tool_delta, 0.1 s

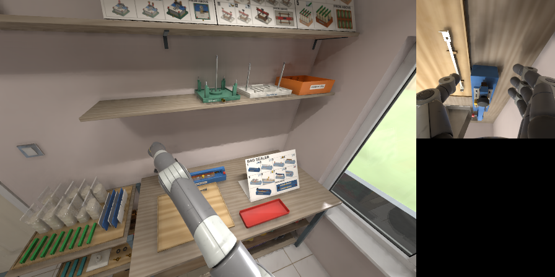R -224 774 717, 33 94 11, -31 0 95, 112, tips 0 -69 176, 30 66 178, 0 66 178, -30 66 178. Base. Camera 886, 0 53 85, 100 0 0

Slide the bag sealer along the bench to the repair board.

R468498512500509501501t500500500i500500500m500501500r500501500 B500500500
